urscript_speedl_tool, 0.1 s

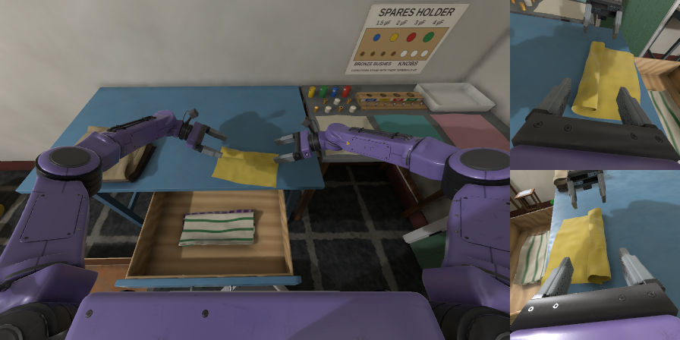R 89 540 468, -89 45 10, 11 0 99, 79. L -131 539 493, 89 45 -10, -11 1 -99, 79. Base. Head 0 55. Camera 1400, 0 82 57, 100 0 0

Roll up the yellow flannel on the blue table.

speedl(in_tool([-0.021, -0.004, 0.062, -0.10, 0.00, 0.04]), a=5) # right
rq_move(53) # right
speedl(in_tool([-0.027, -0.019, 0.048, -0.12, 0.01, -0.02]), a=5) # left
rq_move(55) # left
set_base([0.000, 0.000, 0.00])
set_head([0.00, 0.00])
